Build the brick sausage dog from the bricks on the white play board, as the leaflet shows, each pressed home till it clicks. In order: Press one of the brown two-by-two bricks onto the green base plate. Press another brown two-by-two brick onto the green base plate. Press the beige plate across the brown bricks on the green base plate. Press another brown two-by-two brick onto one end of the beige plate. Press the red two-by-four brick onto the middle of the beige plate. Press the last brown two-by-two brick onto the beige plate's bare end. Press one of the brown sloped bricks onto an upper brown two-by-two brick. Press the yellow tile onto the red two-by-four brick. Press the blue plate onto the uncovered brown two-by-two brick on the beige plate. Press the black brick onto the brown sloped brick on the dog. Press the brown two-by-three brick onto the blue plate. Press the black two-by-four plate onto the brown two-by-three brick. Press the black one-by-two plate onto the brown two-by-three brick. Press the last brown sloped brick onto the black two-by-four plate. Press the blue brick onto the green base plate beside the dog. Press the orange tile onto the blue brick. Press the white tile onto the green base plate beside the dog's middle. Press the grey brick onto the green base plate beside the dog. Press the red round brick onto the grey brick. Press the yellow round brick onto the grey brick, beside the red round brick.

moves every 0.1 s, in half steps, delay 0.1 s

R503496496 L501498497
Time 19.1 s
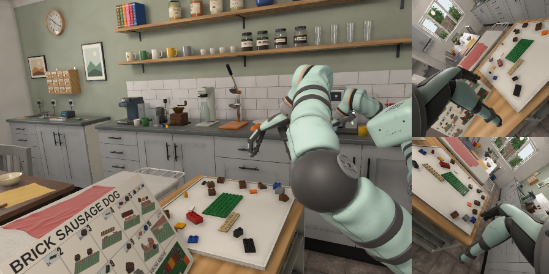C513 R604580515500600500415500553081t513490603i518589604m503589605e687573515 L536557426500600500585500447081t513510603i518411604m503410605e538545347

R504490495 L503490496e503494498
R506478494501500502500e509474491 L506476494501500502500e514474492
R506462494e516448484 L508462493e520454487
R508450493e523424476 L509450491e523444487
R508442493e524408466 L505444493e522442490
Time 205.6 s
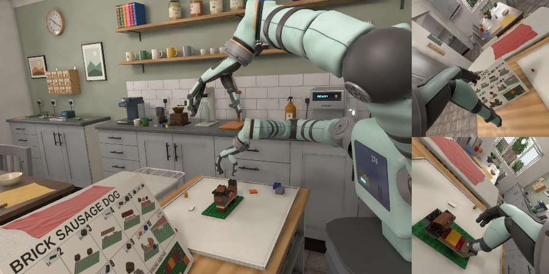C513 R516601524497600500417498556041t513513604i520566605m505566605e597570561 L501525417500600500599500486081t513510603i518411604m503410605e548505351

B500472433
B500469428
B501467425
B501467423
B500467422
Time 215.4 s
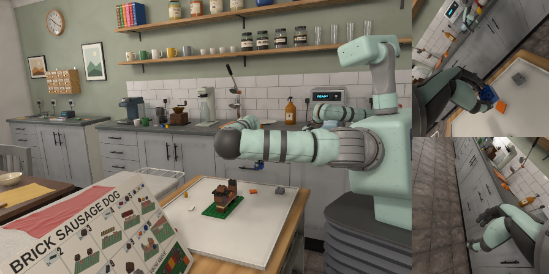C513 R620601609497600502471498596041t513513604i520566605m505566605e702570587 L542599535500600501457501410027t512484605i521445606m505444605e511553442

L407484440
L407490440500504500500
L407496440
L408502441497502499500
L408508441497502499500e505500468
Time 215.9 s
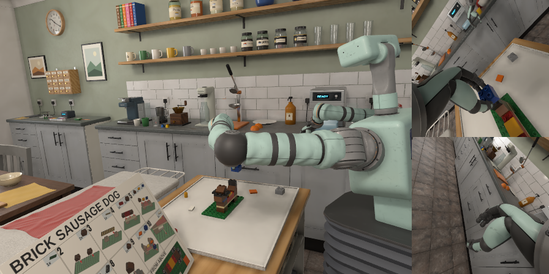C513 R620601609497600502471498596041t513513604i520566605m505566605e702570587 L517596519500600501454501411027t512484605i521445606m505444605e512553426

L409512443498502501500t503482496i498511497m500507498e504504475
L412522444498502501500e504508482
L418536447499502503500
L437560457501502502500
L458578471500502500500
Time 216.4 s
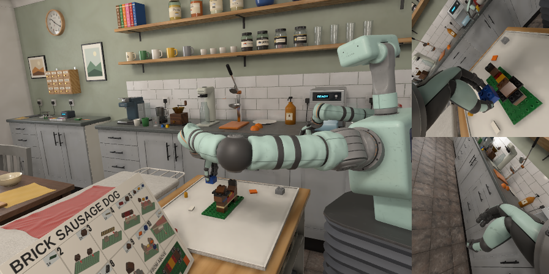C513 R620601609497600502471498596041t513513604i520566605m505566605e702570587 L493604504500600501452501412027t513484605i520445606m505444605e513557420

L479584487
L495578496
L503556498
L503532498
L503512498
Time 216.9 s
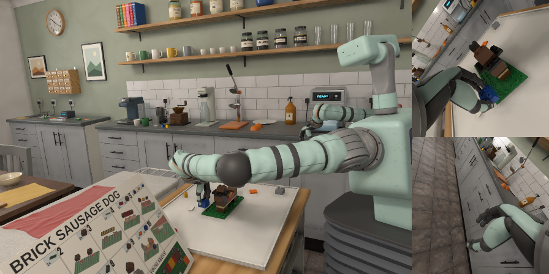C513 R620601609498600502471498596041t513513604i520566605m505566605e702570587 L489623501501600500452501412027t513484605i520445606m505444605e513566422

hold
hold
hold
L502498499
hold
L503498501
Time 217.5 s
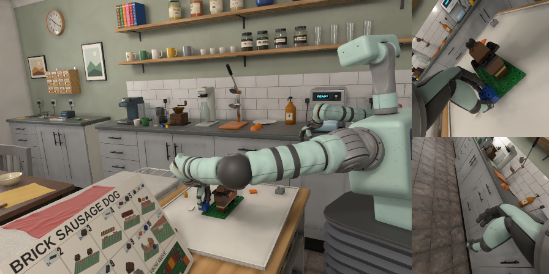C513 R620601609498600502471498596041t513513604i520566605m505566605e702570587 L489625501500600500452500412027t513484605i520445606m505444605e513566422

hold
hold
L502496499
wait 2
L508500502497498499500
L513504507497496499500
L512508505
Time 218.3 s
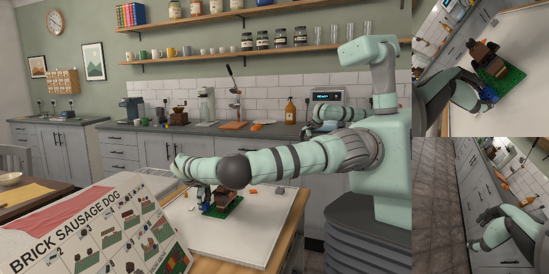C513 R620601609498600502471498596041t513513604i520566605m505566605e702570587 L490625502501600499453500412027t513484605i520445606m505444605e513566423

L508510502
L504508500
L503504498
L504500500
L504498500
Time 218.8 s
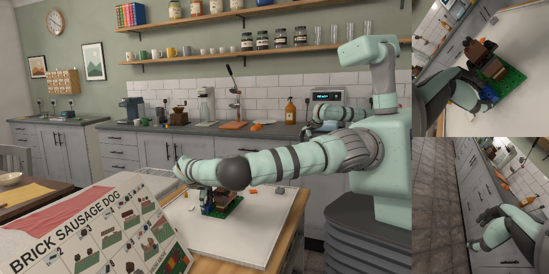C513 R620601609498600502471498596041t513513604i520566605m505566605e702570587 L491628503501600499453499412027t513484605i520445606m505444605e513567423

L503498501499500498500
L500498500
L499498498
L498498497
L500498496t501481496
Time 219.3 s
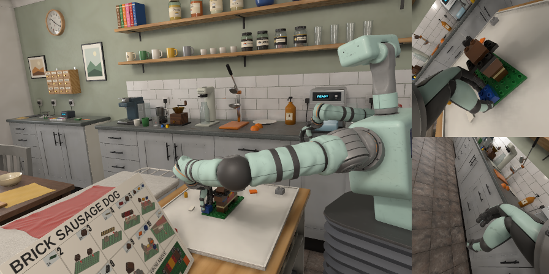C513 R620601609498600502471498596041t513513604i520566605m505566605e702570587 L491628503502600498453499412027t514484605i520445606m505444605e513567423

L504498495
L503498498
L503500501
L501504502
L502510499
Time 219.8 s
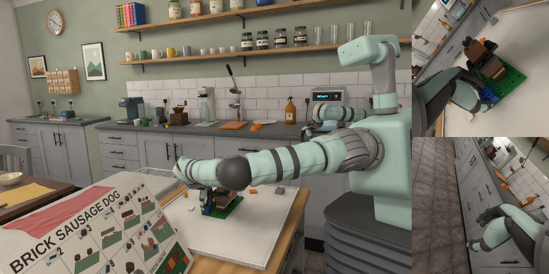C513 R620601609498600502471497596041t513513604i520566605m505566605e702570587 L491628503502600498453499411027t513484605i520445606m505445605e513568423

L502516499
L502518499
L502514499
L502514499500500500500
hold
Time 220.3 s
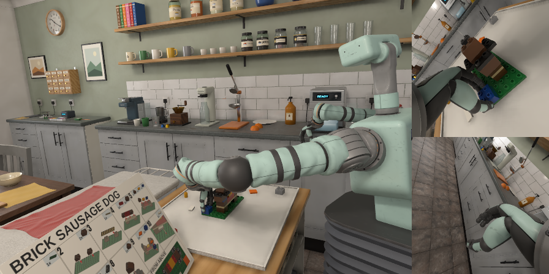C513 R620601609497600502471497596041t513513604i520566605m505566605e702570587 L491629503501600499454499411026t513484605i520446605m505445605e513569423

hold
L502502499500500500500t500485497i499507498m500504499
L502496499t500495500i500502500m500501500
L502496499t500501500i500499500m500499500
L502494499t500501500i500499500
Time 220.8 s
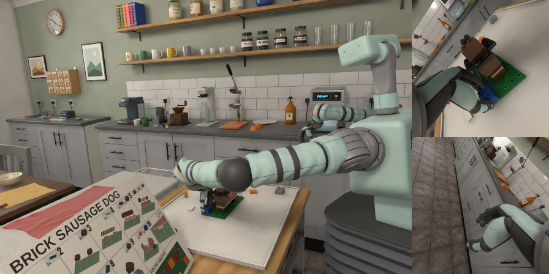C513 R620601609498600502471498596041t513513604i520566605m505566605e702570587 L491629503501600498454499411028t513485605i520445606m506445605e513568423

L503486498t500501500i500498500m500498500e497488504
L503470498t500502500i500498500m500498500
L502446499t500505500i500493500m500493500
L502424499500502500500t500504500i500491500m500492500
L501412497497514499500t500500499
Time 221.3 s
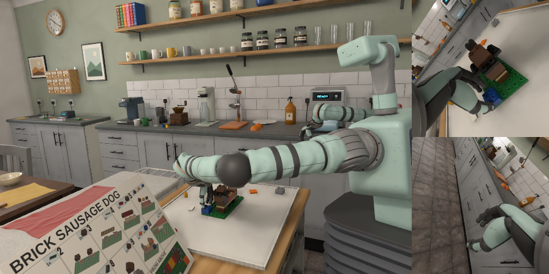C513 R620601609498600502471498596041t513513604i520566605m505566605e702570587 L491621503501600499453499411037t513489605i520440606m506440605e512562422

L503410498496526497500
L517426509495538498500t500497499
L533446523492548498500t500498500m500499500
L547466536492550498500
L558480546493546499500
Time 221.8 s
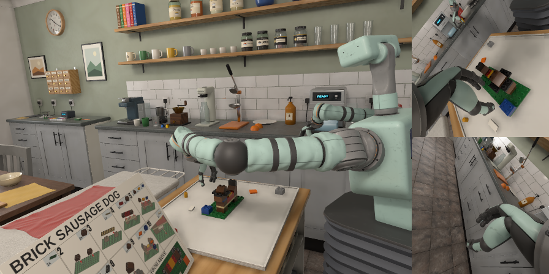C513 R620601609498600502471498596041t513513604i520566605m505566605e702570587 L496602506501600494428497431041t513487604i520434606m506435605e511558433

L565490551493542499500
L570498552493540499500e504500578
L572504556495538498500e508502580
L573508558496534500500
L572516559496530500500
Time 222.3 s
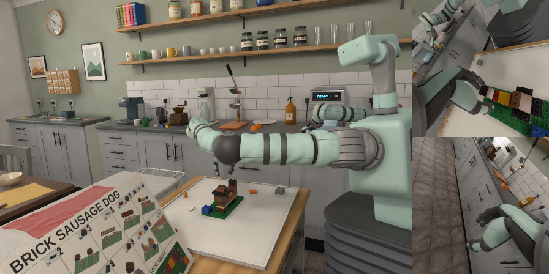C513 R620601609498600502471498596041t513513604i520566605m505566605e702570587 L514602521498599488407494464040t513487604i520434606m506434605e512559453

L573518560497528502500
L574524559497526502500
L573528558497524502500
L570538555498522501500
L563548552498518501500
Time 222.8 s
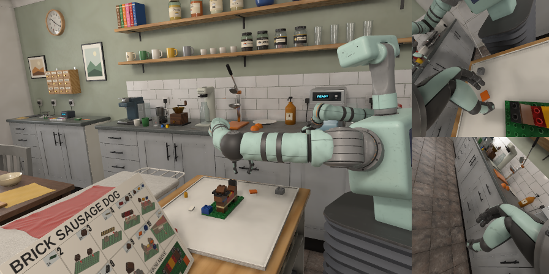C513 R620601609498600502471498596041t513513604i520566605m505566605e702570587 L533609538493599484401492489040t513487604i520434606m506434605e520564475

L545560535500512500500
L523564517503506501500
L509552504503502501500
L501532497
L500514496
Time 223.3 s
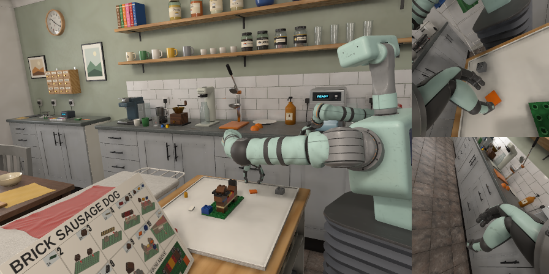C513 R620601609498600502471498596041t513513604i520566605m505566605e702570587 L542624545492598484400491498040t513487604i520434606m506434605e526573482

hold
hold
hold
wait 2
L500496496
L499496494
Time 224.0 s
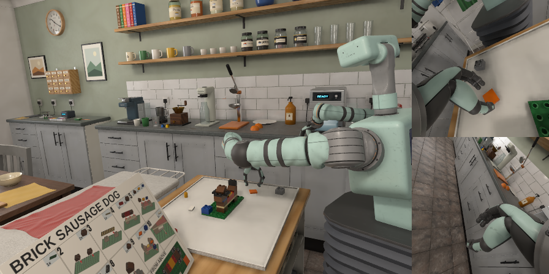C513 R620601609497600502471498596041t513513604i520566605m505566605e702570587 L541626545492598484400491497040t513487604i520434606m506434605e526573482

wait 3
Lt500501500i500499500m500501500
Lt499506501i498493501m499508497
Lt500514501i496485500m499521484
Lt500520500i496481499m499527468
Lt500518498i495484497m500520463
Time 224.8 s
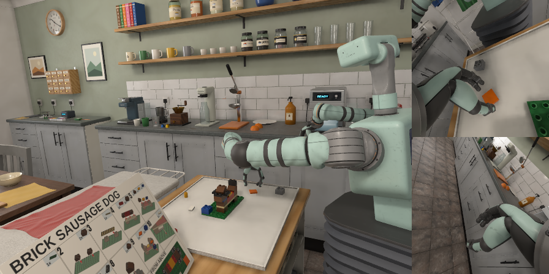C513 R620601609497600502471498596041t513513604i520566605m505566605e702570587 L541626545492598484400491497047t513496605i518424607m505449596e526573482

Li496491498
Lm501501489
Lm501500496
Lm500500498
Lt500495501i499505501
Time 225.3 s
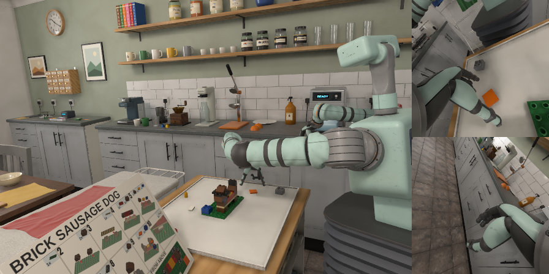C513 R620601609497600502471498596041t513513604i520566605m505566605e702570587 L541626545492598484400491497060t513510603i513412604m505463563e526573482

L501498497t500491500i499510498
L501500497t500488495i500515490
L501502497t500487488i500513486
L503500496500502500500t500489487i501510489
L503500496t500489491i500503495
L501506497t500496496i500504499
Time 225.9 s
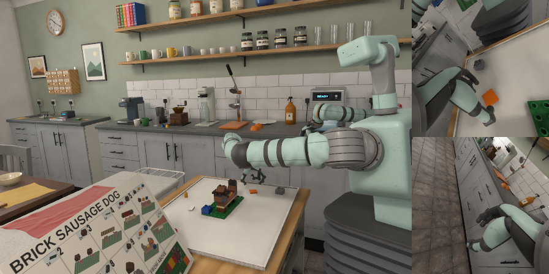C513 R620601609497600502471498596041t513513604i520566605m505566605e702570587 L542626545492598484400491498032t513492593i513432592m505463563e526574482

L501514497t500497499i500503500
L500520496t500498499i500501500e507506505
L500522496t500495499i500502499m500500498
L501522497t500498500i500501500m501500500
L503524496t500499500i500502500
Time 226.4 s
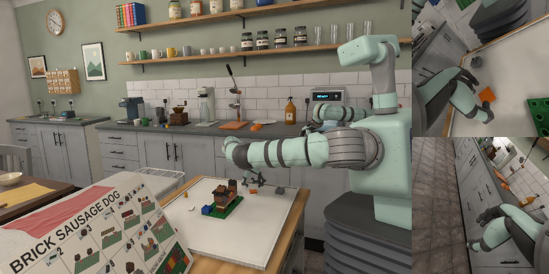C513 R620601609497600502471498596041t513513604i520566605m505566605e702570587 L542632545492598484400491498024t513486590i513435591m505463562e528576483

L501520497m500500501
L501512497t501497500i501505500
L501504497
L500500496t501496500i501505500
Li500505500
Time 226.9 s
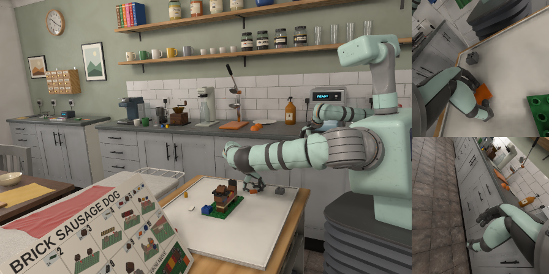C513 R620601609497600502471498596041t513513604i520566605m505566605e702570587 L542636545492598484400491498020t514484591i514439591m505463562e529578483

hold
Lt500501500i500501500
Lt500499499i501503499m500500498
Lt500498499m500500497
Lt500496499i500504499
Lm500500497
